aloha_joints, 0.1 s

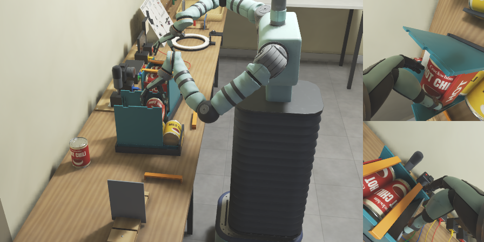R joints 82 67 -78 110 -143 76 -131, 528 -206 271, 0 0 -100, 100 0 0, 81, tips 13 -10 103, 18 89 104, 3 90 105. L joints 45 22 -31 101 64 -152 88, 508 187 213, -12 48 -87, -99 -6 10, 78, tips 12 6 104, 18 -85 105, 3 -85 105. Torso joints 330. Base. Camera 149 1838 1177, 12 -84 -53, -99 -14 -1
[0.790, 0.386, -0.545, 1.766, 1.124, -2.646, 1.534, 0.97, 0.012, 0.006, 0.104, 0.018, -0.085, 0.105, 0.003, -0.085, 0.105, 1.427, 1.175, -1.363, 1.921, -2.497, 1.330, -2.289, 1.00, 0.013, -0.010, 0.103, 0.018, 0.089, 0.104, 0.003, 0.090, 0.105, 0.330, 0.000, 0.000, 0.000]

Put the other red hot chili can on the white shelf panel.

[0.767, 0.372, -0.533, 1.800, 1.150, -2.714, 1.575, 0.98, 0.012, 0.007, 0.104, 0.018, -0.085, 0.105, 0.003, -0.085, 0.105, 1.423, 1.172, -1.364, 1.917, -2.498, 1.326, -2.288, 1.00, 0.013, -0.010, 0.103, 0.018, 0.089, 0.104, 0.003, 0.090, 0.105, 0.331, 0.000, 0.000, 0.000]
